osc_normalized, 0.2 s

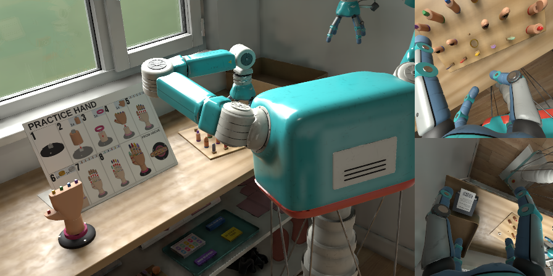R 438 -324 328, 0 0 -100, 0 100 0, 126, tips 0 -73 123, 72 0 123, 0 72 123, -72 0 123. L 377 115 129, 0 2 -100, 49 -87 -2, 31, tips 0 23 123, 96 0 108, 0 -22 123, -90 0 114. Base. Camera -936 691 797, 84 -28 -46, -35 -93 -7

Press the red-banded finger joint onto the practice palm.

[0.000, 0.000, 0.000, 0.000, 0.000, 0.000, -1.00, 0.000, 0.000, 0.000, 0.000, 0.000, 0.000, 0.000, 0.000, 0.000, 0.000, 0.000, 0.000, 0.104, -0.276, -0.044, -0.001, -0.002, -0.146, 0.50, 0.000, 0.000, 0.000, 0.000, 0.000, 0.000, 0.000, 0.000, 0.000, 0.000, 0.000, 0.000, 0.000, 0.000, 0.000]
